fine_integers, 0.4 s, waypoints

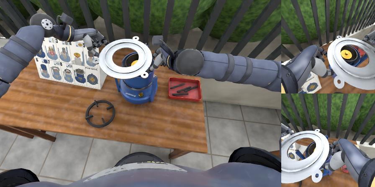R 506 -82 302, 20 54 -82, 94 -35 -1, 32, tips 15 14 124, 15 79 125, 6 43 74, -10 40 66, -21 39 59. L 597 117 303, -28 -50 -82, -88 48 1, 31, tips 15 -15 124, 15 -79 125, 7 -44 74, -10 -40 66, -22 -39 60. Base. Head -5 60. Camera 117 -6 737, 50 -4 -87, -9 -100 0
50596,-8205,30189,-22235,-15399,-6942,3212,1526,1420,12426,1518,7930,12507,639,4334,7431,-994,4035,6575,-2132,3926,5919,59697,11708,30341,13259,-22164,4086,3146,1525,-1477,12396,1539,-7890,12516,652,-4356,7449,-1007,-4024,6630,-2151,-3922,5960,0,0,0,-869,10473

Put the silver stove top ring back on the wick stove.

53846,-13115,27893,-22282,-15360,-6972,3052,1713,1547,12429,1575,7891,12510,640,4337,7353,-1000,4036,6538,-2103,3928,5920,62975,6714,27869,13158,-22212,4053,3049,1779,-1579,12383,1565,-7860,12516,674,-4360,7436,-1017,-3963,6629,-2125,-3920,5946,0,3,0,-845,10449
